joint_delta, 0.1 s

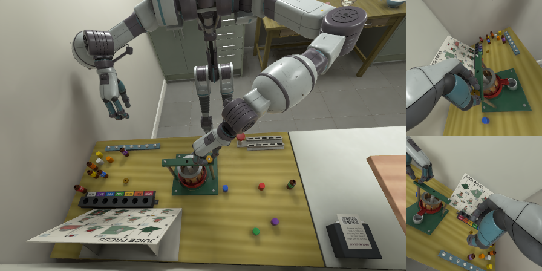R joints 40 68 -16 131 60 -89 43, 538 -351 368, 3 0 -100, 100 0 3, 41, tips 21 27 153, 34 89 154, 9 88 155. L joints 98 33 -100 90 103 -45 -19, 710 -14 240, 1 0 -100, -34 94 0, 16, tips 22 -38 153, 35 -73 154, 9 -77 154. Torso joints 571. Base. Camera 1045 54 899, -55 -12 -82, -2 99 -13

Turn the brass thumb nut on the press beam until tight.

R500500500499500500499499t500500500i500500500m500500500 L436483595435572392285485t500493498i499504499m500504499 B500500500
